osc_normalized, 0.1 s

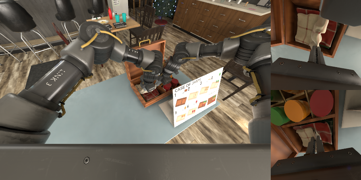R 561 -168 128, 9 22 -97, -87 -45 -19, 7. L 514 -74 127, 20 3 -98, -87 -46 -19, 3. Base. Head 0 54. Camera 123 0 661, 58 0 -81, 0 -100 0

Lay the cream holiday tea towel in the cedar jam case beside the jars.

[-0.023, -0.015, -0.033, -0.011, 0.022, -0.004, 0.90, -0.025, -0.014, -0.035, -0.018, 0.023, -0.001, 0.90, 0.000, 0.000, 0.000, 0.000, 0.000]
